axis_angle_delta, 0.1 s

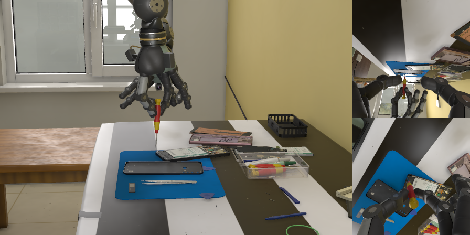R 330 86 809, 5 5 -100, 73 67 7, 5, tips 0 -12 144, 23 78 145, 0 11 146, -23 78 145. L 347 263 785, 0 -71 -70, 100 0 0, 29, tips 0 25 129, 23 -102 129, 0 -22 131, -23 -103 129. Base. Camera 307 -1061 1051, 6 97 -22, 100 -6 0

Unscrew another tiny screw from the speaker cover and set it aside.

right position: 0.0 0.0 0.0; rotation: -0.14 -0.10 -0.99 0.6; gripper: 0.0; thumb: 0.0 1.8 -0.9; index: 0.0 0.0 -0.1; middle: 0.0 -3.0 -1.7; ring: 0.0 0.0 0.0
left position: 0.0 0.0 0.0; rotation: 0.99 0.06 -0.09 0.1; gripper: 2.9; thumb: 0.0 0.1 0.0; index: 0.0 0.0 0.0; middle: 0.0 0.0 0.0; ring: 0.0 0.1 0.1
